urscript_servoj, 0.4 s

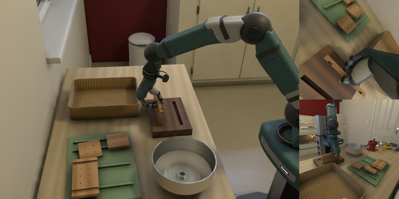R joints 35 32 88 52 -33, 493 -307 88, -51 -5 -86, 86 -6 -51, 12, tips 16 17 126, 24 46 120, 5 43 114. Torso joints 480. Base. Camera 774 697 853, -20 -79 -58, -97 24 1
servoj([0.6056, 0.5573, 1.5406, 0.9123, -0.5823])
rq_move(222)
set_thumb([0.016, 0.017, 0.126])
set_index([0.024, 0.046, 0.120])
set_middle([0.005, 0.043, 0.114])
set_torso([0.480])
set_base([0.000, 0.000, 0.0000])

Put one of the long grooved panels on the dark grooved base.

servoj([0.6064, 0.5639, 1.5336, 0.9233, -0.5894])
rq_move(215)
set_thumb([0.016, 0.015, 0.126])
set_index([0.025, 0.048, 0.120])
set_middle([0.005, 0.045, 0.114])
set_base([0.000, 0.000, -0.0001])
